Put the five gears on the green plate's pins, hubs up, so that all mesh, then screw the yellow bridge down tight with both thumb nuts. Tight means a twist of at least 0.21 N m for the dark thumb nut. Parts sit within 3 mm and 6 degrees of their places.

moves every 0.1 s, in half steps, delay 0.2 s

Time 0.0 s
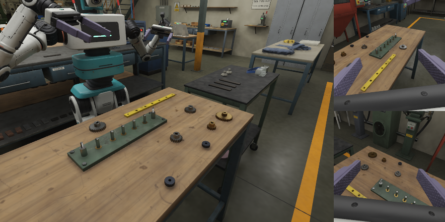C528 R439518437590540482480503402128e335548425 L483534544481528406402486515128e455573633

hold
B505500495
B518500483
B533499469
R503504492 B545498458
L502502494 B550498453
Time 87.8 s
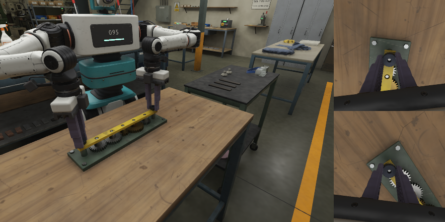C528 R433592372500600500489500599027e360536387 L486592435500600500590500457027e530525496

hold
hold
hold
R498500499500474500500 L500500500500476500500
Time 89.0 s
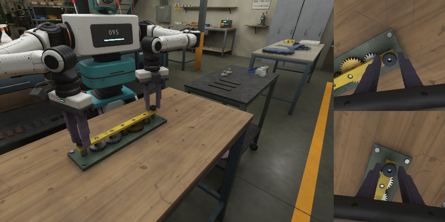C528 R433592372500600500404500526039e360535387 L486592435500600500574500567039e530526496

R500500500501392498500 L500500500500392500500
R500502500501392498500 L500500500500392500500
R498500499498392499500e496490499 L500500500500392500500
R500500500498392499500 L500500500500392500500
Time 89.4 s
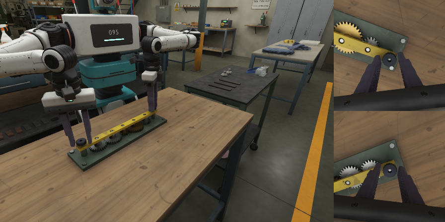C528 R433592372500600501422500438039e360535387 L486592435500600500489500599039e530527496

R500498500500392500500 L500500500500392500500
R500500500500392500500 L500500500498392499500e500498500
R500500500500392500500 L500500500498392499500
R499500502500392500500 L500500500500392500500
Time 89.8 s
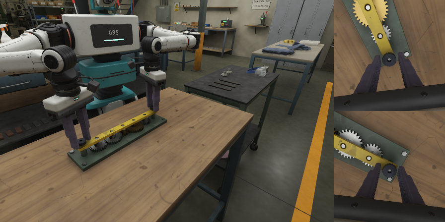C528 R433592372500600500483500401039e360533387 L486592435500600500425500566039e530527496

R500500500500392500500 L500500500500392500500
R500500500500392500500 L500500500500392500500
R500500500500392500500 L500500500498392499500
R500500500500392500500 L502500501498392499500
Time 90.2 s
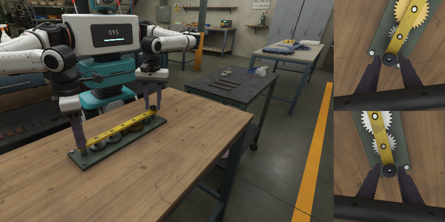C528 R433592372500600500562500422039e360533387 L486592435500600500401500489039e530528496

R500500500500392500500 L500500500500392500500
R500500500500392500500 L500500500500392500500
R500500500500392500500 L500500500500392500500
R500500500500392500500e501490498 L500500500500392500500
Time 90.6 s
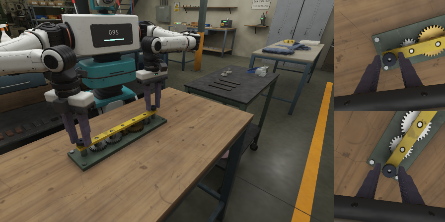C528 R433592372500600500600500494039e359532387 L486592435500600500442500419039e530529496

R500500500500392500500 L500500500500392500500e500500500
R500500500500418500500 L500500500500416500500
R500500500500462500500 L500500500500460500500
R500500500500490500500
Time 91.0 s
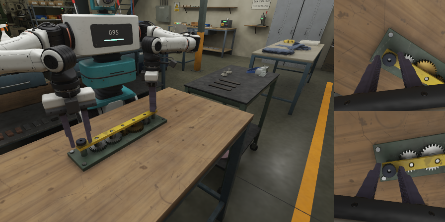C528 R433592372500600500573499568039e359531387 L486592435500600500519500402039e530530496

hold
hold
R500500500500500500461 L500500500500500500461
hold
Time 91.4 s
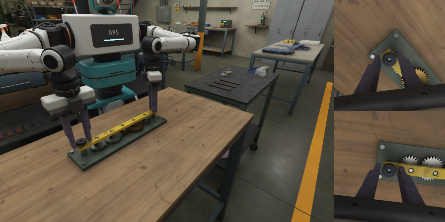C528 R433592372500600500566499575039e359531387 L486592435500600500528500404039e530530496

hold
hold
hold
hold
R500500500500526500500 L500500500500526500500
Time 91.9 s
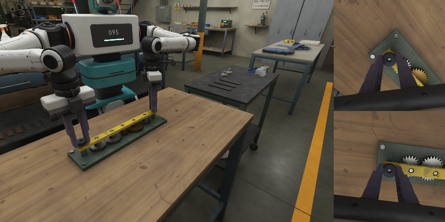C528 R433592372500600500566499575027e359531387 L486592435500600500528500404027e530530496

R500500500500570500500 L500500500500570500500
R500500500500598500500 L500500500500598500500
R500500500500606500500 L500500500500606500500
R500500500500608500500 L500500500500608500500
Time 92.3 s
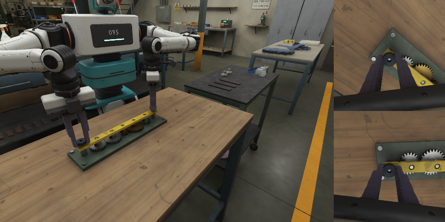C528 R433592372500600500588500547027e359531387 L486592435500600500493500400027e530529496

R500500500502610501500 L500500500500610500500
R500500500502610501500 L500500500500610500500
R500500500500608500500 L500500500500608500500
R500500500500608500500 L500500500500608500500
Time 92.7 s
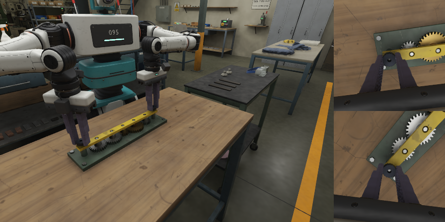C528 R433592372500600500594500466027e360532387 L486592435500600500421500438027e530528496

R500500500502608501500 L500500500500608500500
R500500500502608501500e500498500 L500500500500608500500
R500500500502608501500 L500500500500608500500
R500500500502608501500 L500500500501608498500
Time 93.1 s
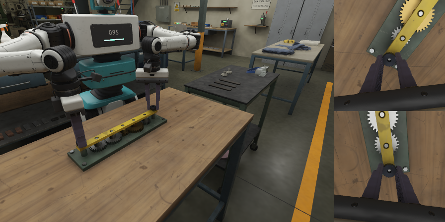C528 R433592372500600500528500404027e360533387 L486592435500600500404500527027e530527496

R500500500500608500500 L500500500501608498500
R499500502500608500500 L500500500500608500500
R499500502500608500500 L500498500500608500500
R499498502500608500500 L500498500501608498500
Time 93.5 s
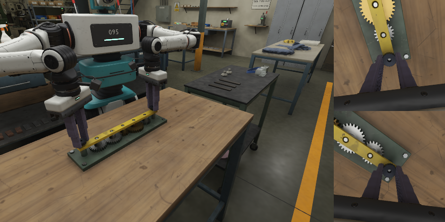C528 R433592372500600500457500410027e360534387 L486592435500600500447500584027e530526496

R500498500501608498500 L500498500501608498500
R500498500501608498500e500500500 L500498500500608500500
R500498503500610500500 L500498500500610500500
R500498503500610500500 L500498500501610498500
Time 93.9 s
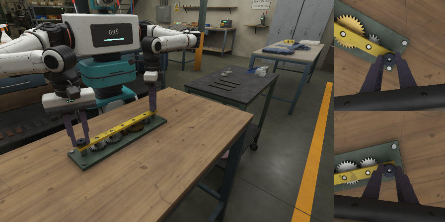C528 R433592372500600500404500472027e360535387 L486592435500600500527500596027e530526496

R500498503501608498500 L500498500501608498500
R502498501500608500500 L500498500501608498500
R502498501500608500500e501496498 L500498500501608498500
R502498501500608500500 L500498500501608498500
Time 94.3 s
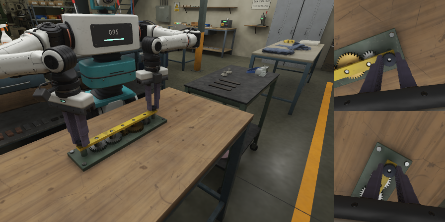C528 R433592372500600500415500553027e360536387 L486592435500600500590500544027e530525496

R502498501500608500500 L500498500501608498500
R502498501500582500500 L500498500501584498500
R502498501500538500500 L500498500500538500500
L500498500500508500500
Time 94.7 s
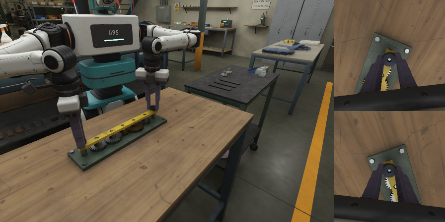C528 R433592372500600500479500598027e360536387 L486592435500600500594500466027e530525496

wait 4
L500496500
hold
hold
R502498501500500500512 L500496500500500500512
hold
hold
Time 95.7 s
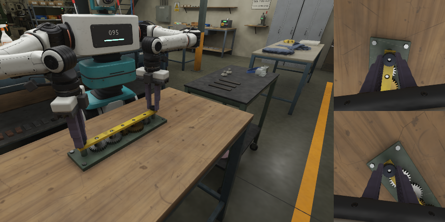C528 R433592372500600500489500599027e360536387 L486592435500600500590500457027e530525496

hold
hold
hold
R498500499500474500500 L500502503500476500500
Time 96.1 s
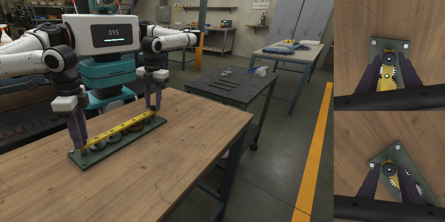C528 R433592372500600500489500599039e361536387 L486592435500600500590500457039e530525496

R500500500500430500500 L500502503500432500500
R500500500500402500500 L500500500500402500500
R500500500500394500500 L500500500500392500500
R500500500500392500500 L500500500500392500500
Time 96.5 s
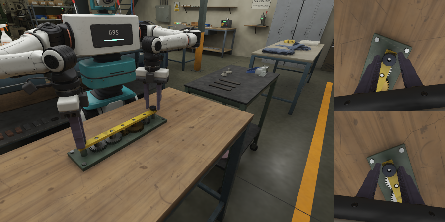C528 R433592372500600500446500584039e360536387 L486592435500600500600500501039e530525496

R500500500500392500500 L500500500500392500500
R500500500500392500500 L500500500500392500500
R498500499501392498500 L500500500500392500500
R498500499501392498500 L500500500500392500500
